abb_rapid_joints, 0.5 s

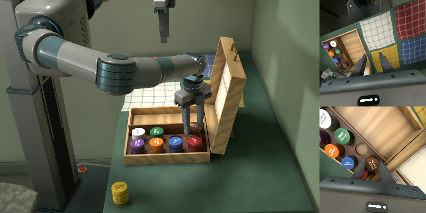R joints 95 35 -109 101 -89 73 -72, 604 -175 870, 0 0 -100, 67 74 0, 48. L joints 122 30 -101 122 117 -81 90, 448 90 1108, 0 -1 -100, -5 100 -1, 47. Torso joints 690. Base. Camera 829 -1424 1751, -23 82 -52, 97 23 -5
T_ROB_R: MoveAbsJ [95.0,34.6,-108.8,101.4,-89.0,73.4,-72.1], vmax, fine, tool0;
T_ROB_R: g_MoveTo 47.7;
T_ROB_L: MoveAbsJ [122.4,29.9,-100.5,122.5,116.8,-80.5,90.4], vmax, fine, tool0;
T_ROB_L: g_MoveTo 46.8;
Set_torso [689.5];
Set_base [0.0,0.0,0.0];

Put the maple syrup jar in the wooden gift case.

T_ROB_R: MoveAbsJ [93.5,34.3,-109.3,100.9,-90.5,72.4,-72.0], vmax, fine, tool0;
T_ROB_R: g_MoveTo 41.0;
